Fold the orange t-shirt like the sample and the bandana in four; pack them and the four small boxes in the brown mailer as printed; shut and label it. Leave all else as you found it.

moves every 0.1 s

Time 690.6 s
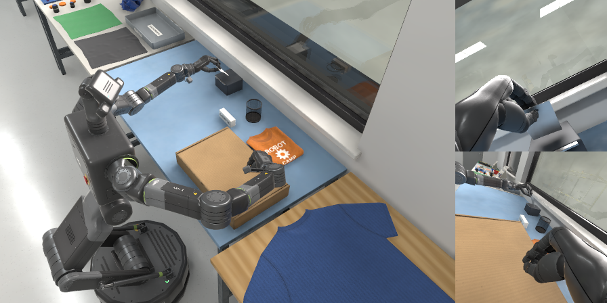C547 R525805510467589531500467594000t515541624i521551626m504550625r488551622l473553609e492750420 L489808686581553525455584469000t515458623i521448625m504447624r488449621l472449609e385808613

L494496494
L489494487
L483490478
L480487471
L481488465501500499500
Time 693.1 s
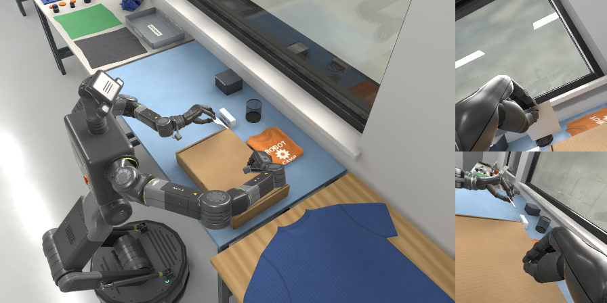C547 R525805510467589531500467594000t515541624i521551626m504550625r488551622l473553609e492750420 L485801576582551525458584466000t515459623i521449625m504447624r488449621l472449609e378812612

L513499452499500500500e539518470
L513499454e537515468
L513499455e534512467
L513499457499500499500e532510466
L513499457e533503468
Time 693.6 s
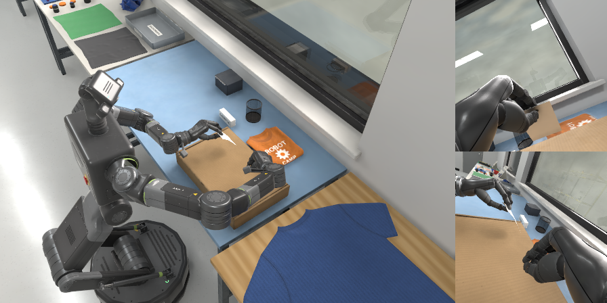C547 R525805510467589531500467594000t515541624i521551626m504550625r488551622l473553609e492750420 L493801551582551524458584464000t515459623i521449625m504447624r488449621l472449609e397820595

L514503458e531501468
L515507459e526502466
L514510463e520504467
L513510466e516503469
L510509474e512501476
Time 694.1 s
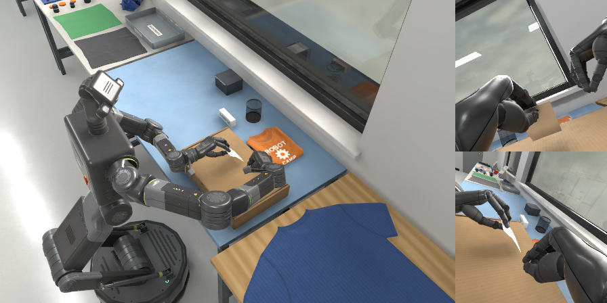C547 R525805510467589531500467594000t515541624i521551626m504550625r488551622l473553609e492750420 L502806531582551524458584464000t515459623i521449625m504447624r488449621l472449609e410821578

L507506482e512496485
L503503491e508495494
hold
hold
hold
